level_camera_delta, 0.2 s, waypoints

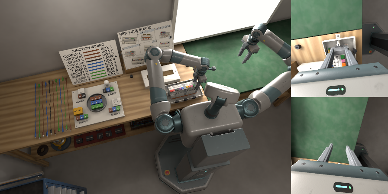R 656 1169 920, 0 100 0, 25 0 -97, 56. L 345 1329 805, 0 100 2, 25 2 -97, 44. Base. Camera 1408, -3 88 47, 100 3 0

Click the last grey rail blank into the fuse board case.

R500500501499500502500 L500516501499499500490 B500500500
